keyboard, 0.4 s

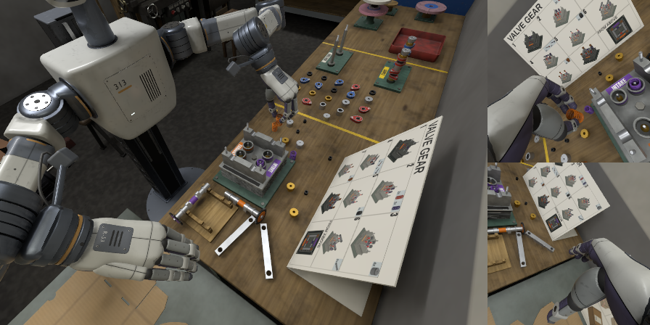R -170 405 112, 0 100 0, 100 0 6, 96, tips 15 -12 123, 21 106 124, 4 106 125, -13 107 122, -28 104 102. L 76 477 522, 0 100 0, -80 0 60, 14, tips 15 -33 124, 24 -62 125, 6 -63 125, -10 -41 60, -22 -41 54. Camera 657, -5 80 60, 100 6 0

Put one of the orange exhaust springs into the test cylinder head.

L> a83 f10 s50 x14
